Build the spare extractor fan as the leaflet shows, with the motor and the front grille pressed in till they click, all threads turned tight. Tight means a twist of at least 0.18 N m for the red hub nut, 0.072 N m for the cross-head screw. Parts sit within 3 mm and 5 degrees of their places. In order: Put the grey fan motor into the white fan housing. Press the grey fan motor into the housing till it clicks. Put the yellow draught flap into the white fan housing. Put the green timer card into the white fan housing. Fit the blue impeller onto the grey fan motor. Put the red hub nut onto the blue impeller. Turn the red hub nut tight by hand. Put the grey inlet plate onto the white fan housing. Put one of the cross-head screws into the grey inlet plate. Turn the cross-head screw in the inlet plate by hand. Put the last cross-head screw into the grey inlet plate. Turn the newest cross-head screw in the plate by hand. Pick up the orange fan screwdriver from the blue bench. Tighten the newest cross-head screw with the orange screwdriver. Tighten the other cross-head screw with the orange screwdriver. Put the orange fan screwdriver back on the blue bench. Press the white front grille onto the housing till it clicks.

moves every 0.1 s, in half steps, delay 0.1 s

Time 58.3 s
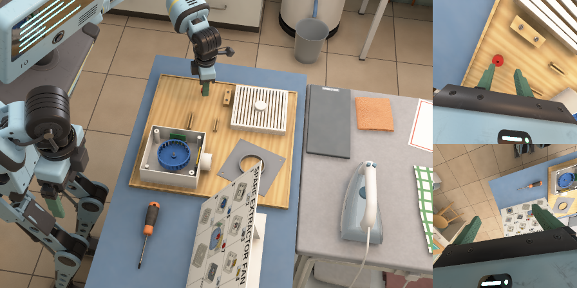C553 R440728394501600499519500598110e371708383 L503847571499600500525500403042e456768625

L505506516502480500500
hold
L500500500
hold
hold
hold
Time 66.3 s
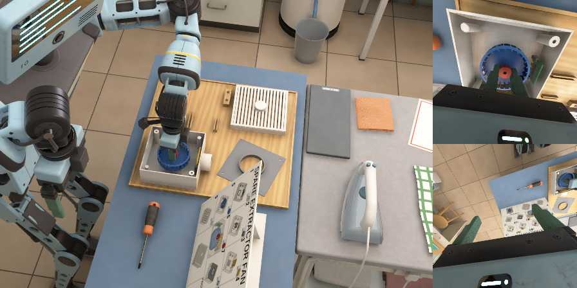C553 R440729393501600499519501598110e371708383 L481844498500600499533501594024e486764571

L498504502502590500500
L498504504502560500500
L498504504502542500500
L498504504502538500500
L498504504502538500500
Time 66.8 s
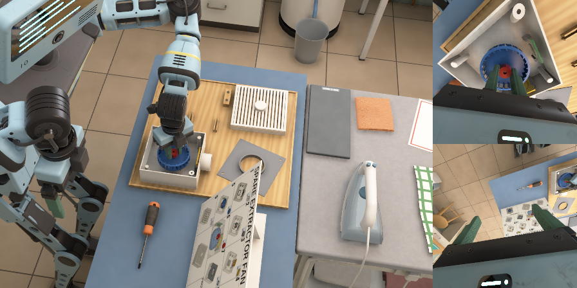C553 R440729393501600499519500598110e371708383 L481844498500600499584500554024e486764571

L500504504502538500510
L500502504502498500500
L500500502502434500500e500494498
L500496500500394498500
L500498500500384498500
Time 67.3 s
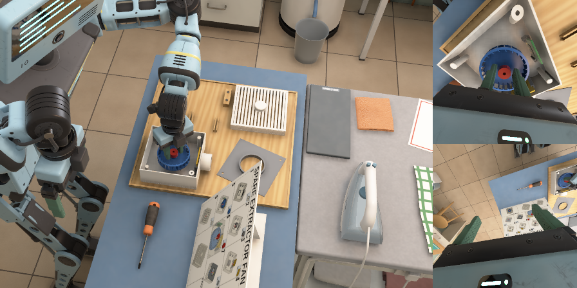C553 R440729394501600499519501598110e371708383 L481844499500600500576500565034e486764571

L498500500500386500500e500500500
L500500500500386502500
L500500500500386500500
L500500500502386500500e500500500
L500500500500386500500
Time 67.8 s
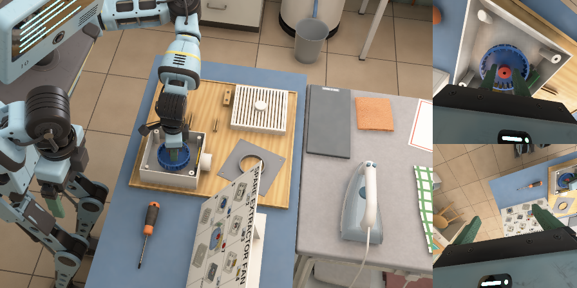C553 R440729394501600499519500598110e371708383 L481844499500600500480500598034e486764571

L500500498500384500500
L500502500500386500500e500500500
L500500500500386500500
L500498500500386500500
L500500500502386500500e500500498
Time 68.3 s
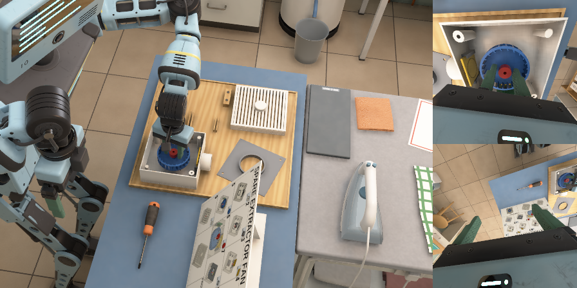C553 R440729393501600499519500598110e371708383 L481844499500600499404500530034e486764572

L500500500502384500500
L500500500500386498500
L500500500500386498500e500500500
L500500500500386500500
L500500500500386500500e500498498
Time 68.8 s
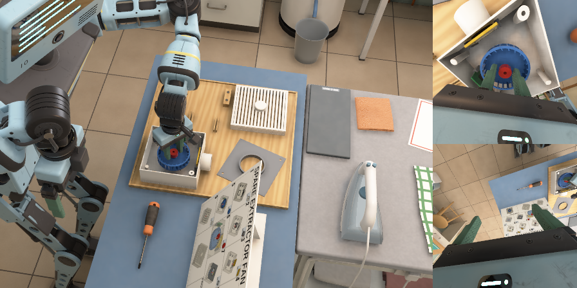C553 R440729394501600499519501598110e371707383 L481844499501600500428500430034e486764572

L500500500500386500500
L500500498500386500500
L500500500500384500500e500502498
L500500500502386500500
L500500500502386500500
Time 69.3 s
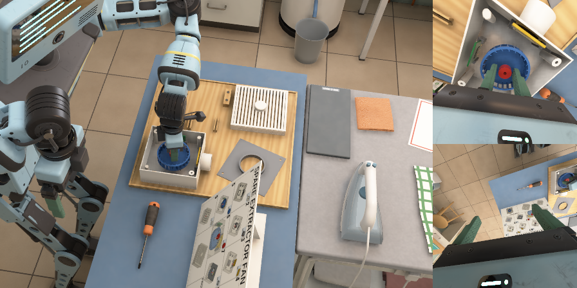C553 R440729394501600499519500598110e371708383 L481844499501600500527500404034e486765572

L500500500500386500500e500500502
L500500502500436500483
L500500502500528500500
L500502500500592500500
L500502500500612500500e500498498
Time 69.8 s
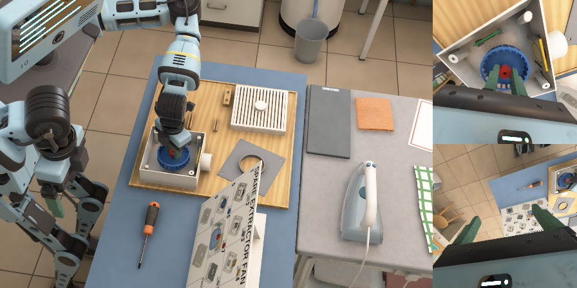C553 R440729394501600499519501598110e371708383 L481844499500600500560500420025e487765572

L500504500500614500500
L500504500500616500500
L500506500500614500490e500498500
L500506500500614500500
L500506500500606502500
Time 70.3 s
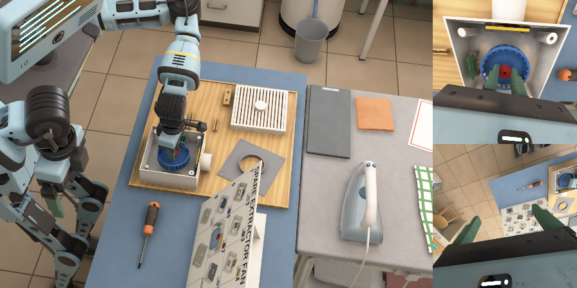C553 R440729394501600499519501598110e371708383 L481844499501600500460500409024e487765571

L500506500500580502500
L500506500500554500500
L500506500500540500500e500496500
L500506500500538502500
L500506500500540502500
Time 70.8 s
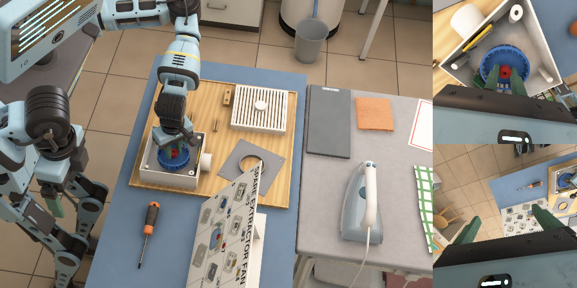C553 R440729394501600499519501598110e371707383 L481844499501600500414501449024e486764571

L500506502500542502500
L500506502500566502500
L500506502500594502500e500500500
L500506502500610502500
L500506502500612502500
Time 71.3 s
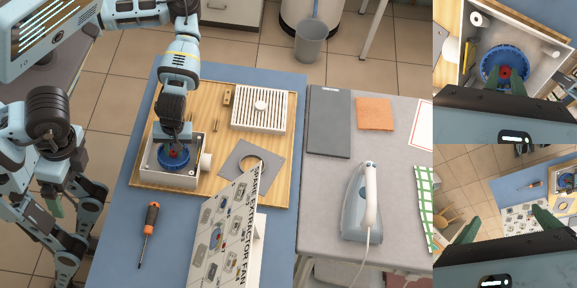C553 R440729393501600499519500598110e371707383 L481844499501600500401501511024e486764571

L500506502500590502500
L500506502500564502500e500498498
L500506502500544502500
L500506500500540502500
L500506500500538502500
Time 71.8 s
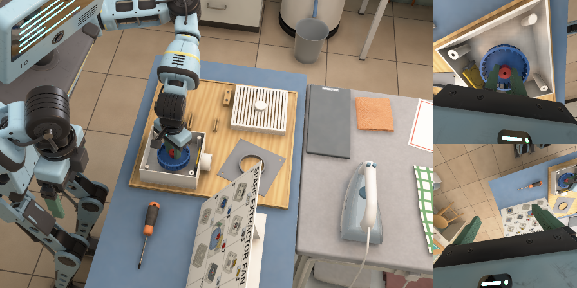C553 R440729393501600499519500598110e371708383 L481844499501600499429501570024e486763571

L500506500500538502500
L500506502502554502500
L500506502502584502500
L502506502502606502500e500498496
L502506500502614502500
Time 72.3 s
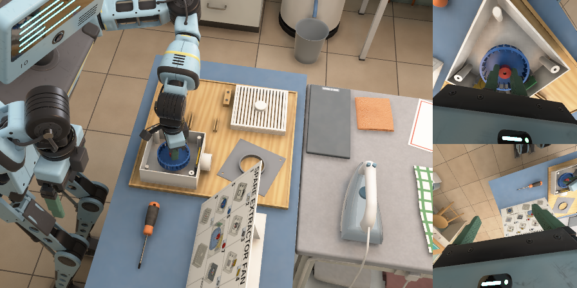C553 R440729394501600499519500598110e371708383 L481844499500600499480501598024e486764571

L502506500502614502500
L502506500502614500500e500500494
L502506500500614500500
L502506500500616500500
L502506500500604500500
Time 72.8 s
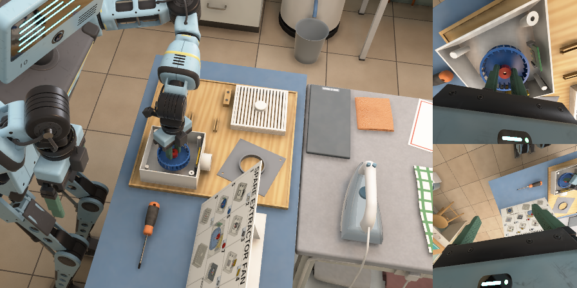C553 R440729394501600499519501598110e371707383 L481844499500600500576500565024e486763571

L500506500500562500500e500498494
L500506500500522500500
hold
hold
L500504500500448500510
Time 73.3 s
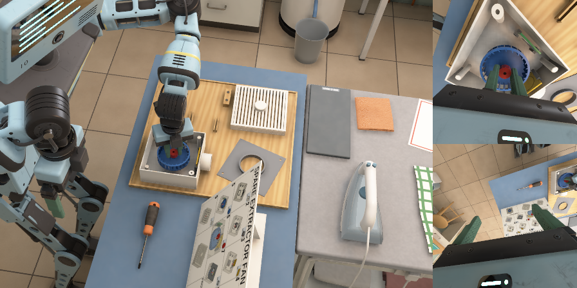C553 R440729393501600499519500598110e371708383 L481844499500600500595500531024e486763571

L500502500502400500500
L500500500502382500500e500500498
L500498498500382500500
L500500500500386498500
L500502500500386500500e500500500
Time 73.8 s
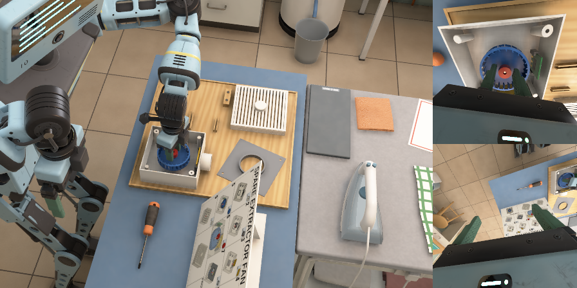C553 R440729393501600499519501598110e371707383 L481844499500600500534500594034e486763571

L500500500500384500500
L500500500500386500500
L500500500500386500500e500500500
L500500500500386500500
L500500500500384500500
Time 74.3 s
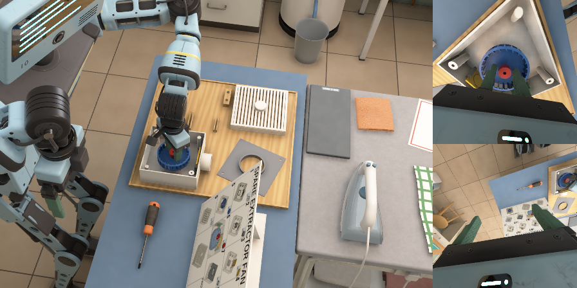C553 R440729394501600499519501598110e371708383 L481844499500600500434500575034e486763571

L500500500500386500500e500500502
L500500500502386500500
L500500500502386500500
L500500500500384500500e500500502
L500502500500384498500
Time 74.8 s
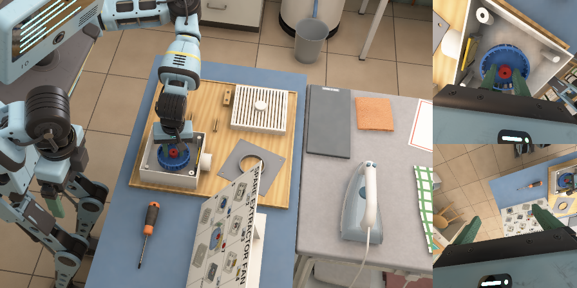C553 R440729393501600499519500598110e371708383 L481844499500600500402500479034e487764571

L500500500500384498500
L500500500500386500500e500500502
L500500500500386500500
L500500500500386500500
L500502500500386500500e500500498
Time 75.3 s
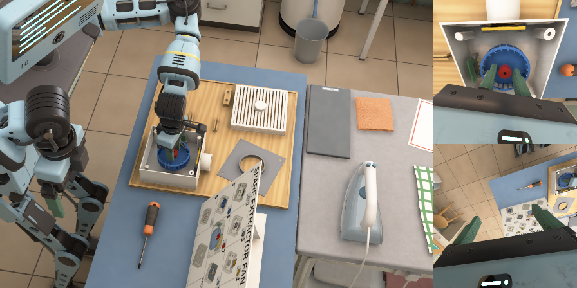C553 R440729394501600499519501598110e371708383 L481844499501600499471500404034e486764571

L500500500500386500500
L500498500500386500500
L500500500502384500500e500502498
L500500500500396500483
L500500500500470500500
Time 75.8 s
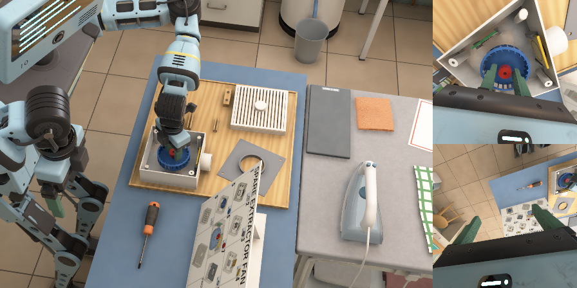C553 R440729394501600499519501598110e371708383 L481844499501600500570500428034e487765571

L500502500500560500500
L500502500500606500500e500494498
L500502500500614500500
L500504500500616500500
L500504500500614502490
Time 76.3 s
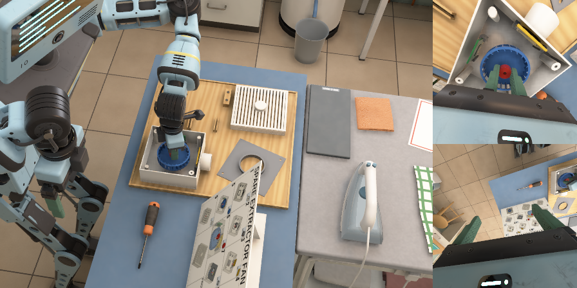C553 R440729393501600499519500598110e371708383 L481844499501600500514500401023e486764571

L500506500500616500500e500498498
L500506500500614500500
L500506500500616500500
L500506500500614500500e500498498
L500506500500616500500
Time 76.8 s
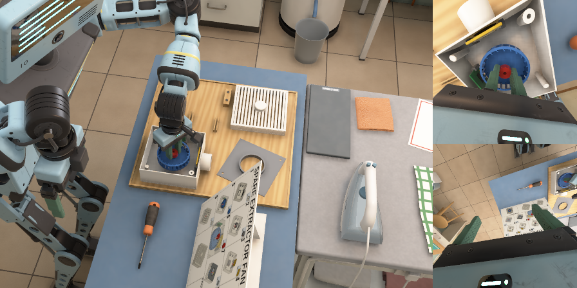C553 R440729394501600499519501598110e371708383 L481844499501600499420500440023e486764571

L500506500500614500500
L500506500500614502500
L500506500500616502500e500498498
L500506500500614500500
L500506500500616500500
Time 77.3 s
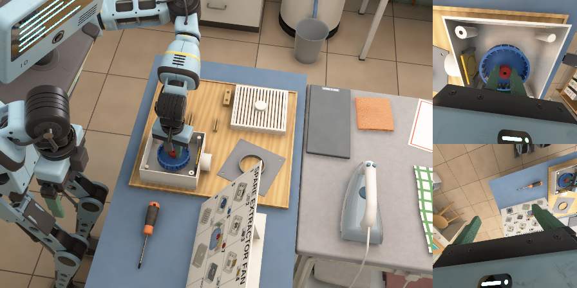C553 R440729394501600499519501598110e371708383 L481844499500600499409501541023e486763571

L500506500500616502500
L500506500500614502500e500498496
L500506500500612500500
L500506500500614500500
L500506500500616500500
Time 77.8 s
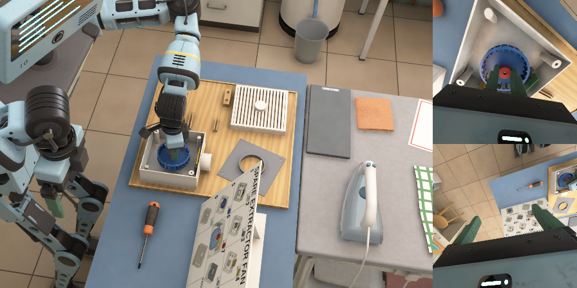C553 R440729393501600499519500598110e371708383 L481845499500600500492500600023e486763571

L500506500500614500500e500500496
L500506500500614500500
L500506500500614500500
L500506500500614500500e500500496
L500506500500582500500
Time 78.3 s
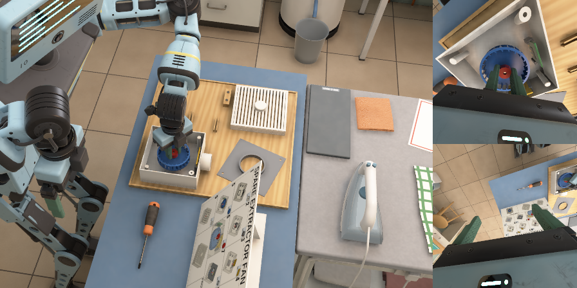C553 R440729394501600499519501598110e371707383 L481845499500600500583500555023e486763571

L500506500500536500500
hold
hold
L500504500500500500511
L500502500500494500500
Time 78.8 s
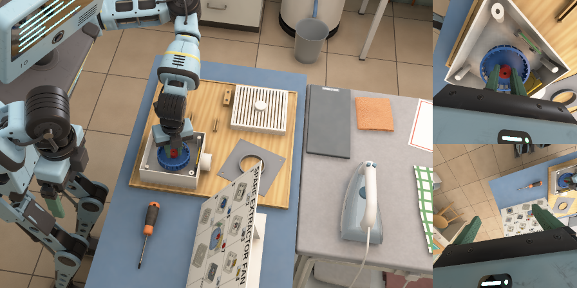C553 R440729394501600499519500598110e371708383 L481845499500600500595500531024e486763571

L500500500500454500500
L500498500500410500500
L500500500500388500500e500498498
L500500500500386500500
L500500498500384500500
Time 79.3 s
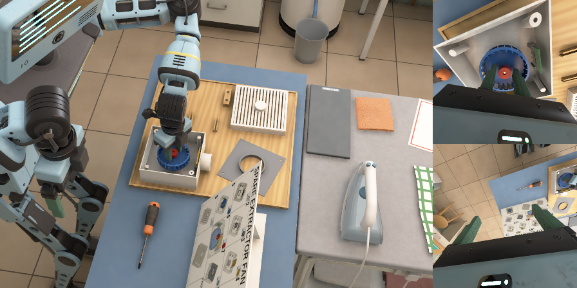C553 R440729394501600499519501598110e371708383 L481845499500600500556500583034e486763571

L500500500500386500500e500502502
L500500500500386500500
L500500500500384500500e500496500
L500500500500386500500
L500500500500386500500
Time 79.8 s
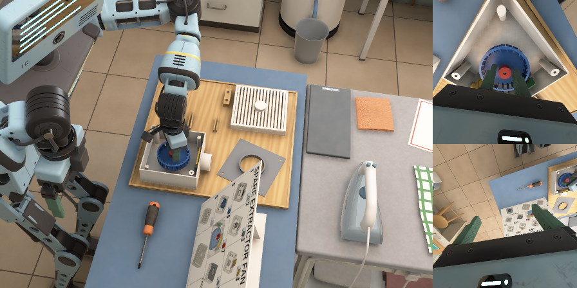C553 R440729394501600499519501598110e371708383 L481845499500600500454500589034e486763571

L500500500500386500500
L500500500500386500500e500498500
L500500500502384500500
L500500500502386500500
L500500500500386500500e500502502
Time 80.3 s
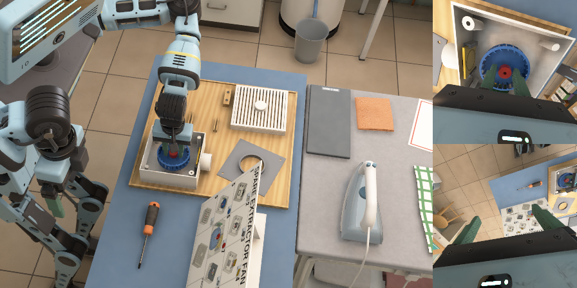C553 R440729394501600499519501598110e371708383 L481845499500600500400500502034e487763571

L500500500500386500500
L500500500500384500500e500498500
L500502500500386500500
L500500500502386498500
L500500500502384500500e500498500
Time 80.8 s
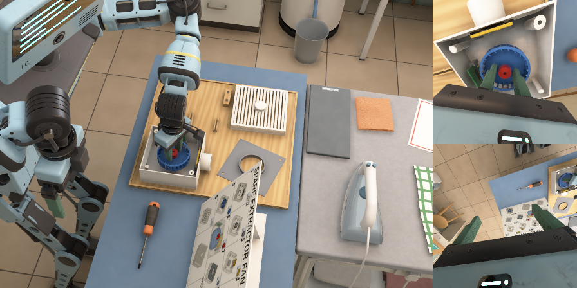C553 R440729393501600499519500598110e371708383 L481845499500600499449499414034e487764571

L500500500500386500500
L500500500500384500500
L500502500500384500500e500502498
L500500500502384500500
L500500500502394500483
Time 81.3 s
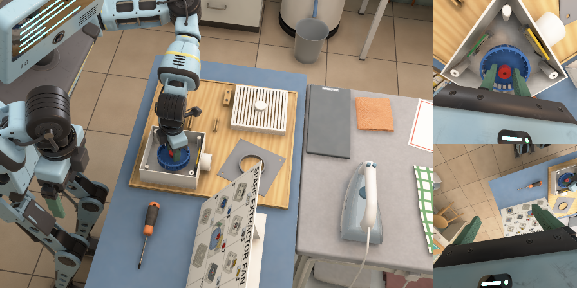C553 R440729394501600499519501598110e371708383 L481845499500600500552499415034e486764571

L500500500500462500500
L500500500500550500500e500496500
L500500500500602500500
L500502500500614500500
L500504500498616500500e500498502
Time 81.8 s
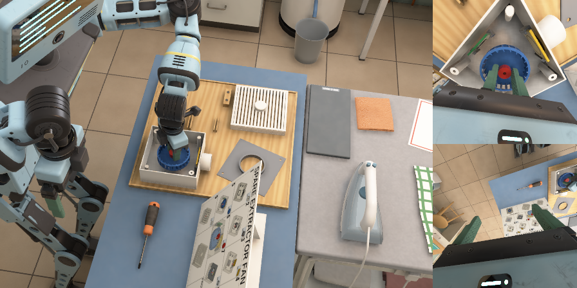C553 R440729394501600499519500598110e371708383 L481845499501600500537500407024e487764571

L500504500498614500500
L500506500500614500500
L500506500500614500500e500500500
L500506500500614502490
L500506500500616502500
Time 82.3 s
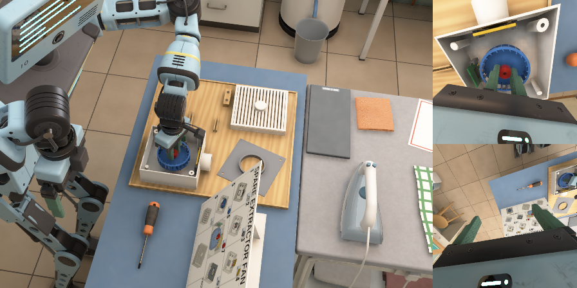C553 R440729394501600499519501598110e371708383 L481845499501600500436500423023e487764571

L500506500500616502500e500498500
L500506502500614502500
L500506502500616502500
L500506500500614502500e500502498
L500506500500614502500
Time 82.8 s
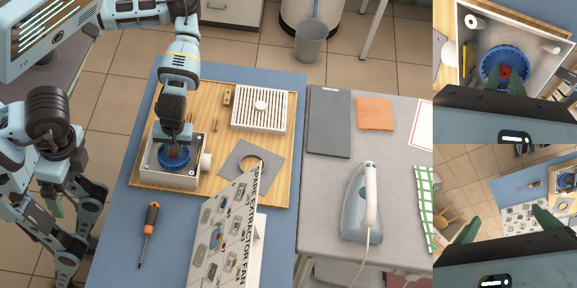C553 R440729393501600499519500598110e371707383 L481845499500600500402500519023e486763571

L500506500500616502500
L500506502500614502500e500500498
L500506502500614502500
L500506502500614502500
L500506500500614502500
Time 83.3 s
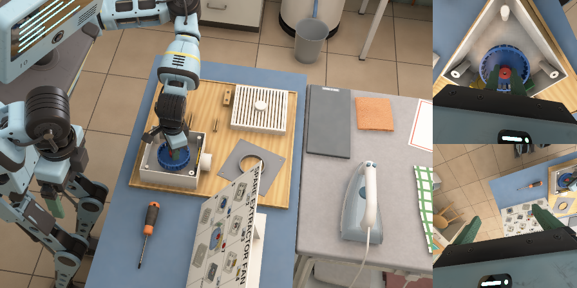C553 R440729393501600499519500598110e371707383 L481845499500600499469501595023e486763571

L500506500502616502500e500500494
L500506500502616502500
L500506500502614502500
L500506500502614500500e502500498
L500506500500612500500
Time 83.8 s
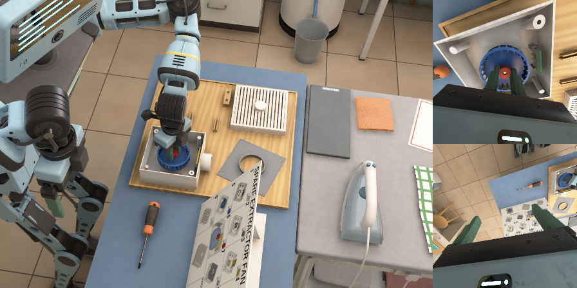C553 R440729394501600499519501598110e371707383 L481845499500600500568500573023e486763571

L500506500500586500500
L500506500502540500500
hold
hold
L500504500500500500511
